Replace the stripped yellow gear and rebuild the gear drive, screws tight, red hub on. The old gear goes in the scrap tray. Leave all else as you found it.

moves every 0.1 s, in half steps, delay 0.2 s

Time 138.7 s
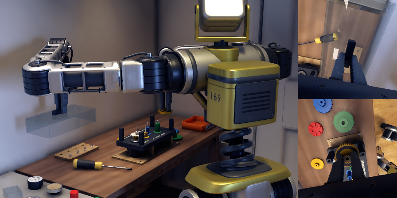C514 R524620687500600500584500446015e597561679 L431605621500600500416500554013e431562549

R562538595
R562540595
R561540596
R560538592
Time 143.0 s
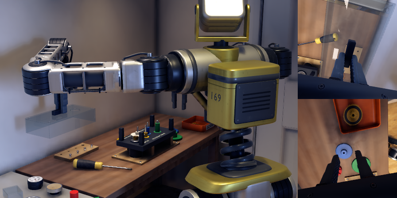C514 R533628719500600500585500448034e591566679 L430605618500600500415500553013e432562545

B500500559
B500500556
B500500546
B500500530
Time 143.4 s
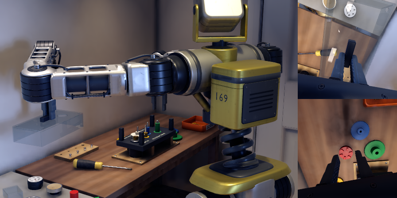C514 R508628712500600500593500463034e571566683 L423605595500600500407500538013e438562522

hold
R504500501 L501498504
hold
hold
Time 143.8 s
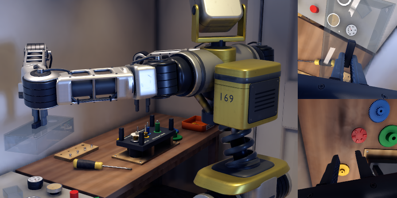C514 R497628707501600500595499470034e565566683 L422605584500600500405500531013e441562516

R498500501
hold
hold
R499500498
